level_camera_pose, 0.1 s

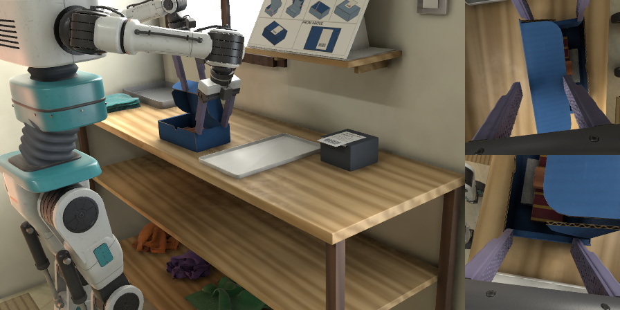R -93 475 1635, -23 93 29, 78 0 63, 90. L -146 358 1742, 15 99 -1, -77 12 -63, 64. Base. Camera 1350, -2 33 94, 100 6 0
R477619659477593529578500563090 L464590685515599499423512437064 B500500500

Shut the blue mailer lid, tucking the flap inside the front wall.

R477624658477594526578502563090 L464591686515599500423511437064
